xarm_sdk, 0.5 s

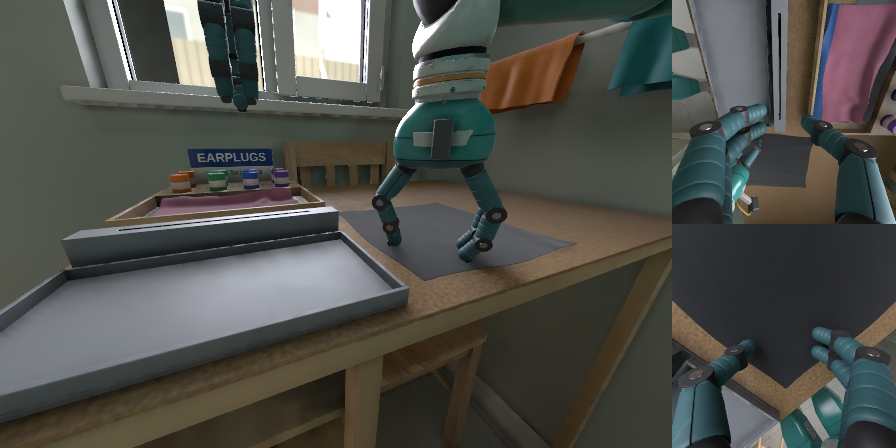R 377 -216 18, 8 -10 -99, -66 -75 2, 62, tips 0 -40 146, 12 39 147, -12 39 146. L 474 -20 180, 0 0 -100, 100 0 0, 38, tips 0 28 145, 12 -27 146, -12 -27 147. Base. Head -19 19. Camera 178 -30 122, 90 -31 -32, -32 -95 0
right.set_servo_cartesian([377.4, -216.2, 17.6, 178.6, -7.3, -41.2])
right.set_gripper_position(419)
right.move_thumb(0.0, -40.3, 145.5)
right.move_index(11.5, 38.8, 146.6)
right.move_middle(-11.5, 39.1, 146.5)
left.set_servo_cartesian([473.9, -19.8, 180.0, -179.8, 0.0, 90.2])
left.set_gripper_position(254)
left.move_thumb(0.0, 27.6, 145.5)
left.move_index(11.5, -27.0, 146.4)
left.move_middle(-11.5, -27.2, 147.0)
base.move(0.0, 0.0, 0.0)
head.move(-18.8, 19.0)

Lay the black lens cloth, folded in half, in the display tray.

right.set_servo_cartesian([376.5, -217.9, 31.9, 178.6, -7.2, -40.7])
right.set_gripper_position(424)
right.move_thumb(0.0, -40.3, 145.7)
right.move_index(11.5, 38.6, 146.5)
right.move_middle(-11.5, 39.0, 146.9)
left.set_servo_cartesian([474.0, -19.9, 179.9, -179.7, 0.0, 90.2])
left.set_gripper_position(252)
left.move_thumb(0.0, 27.5, 145.4)
left.move_index(11.5, -27.1, 146.3)
left.move_middle(-11.5, -27.3, 147.0)
head.move(-18.7, 19.0)
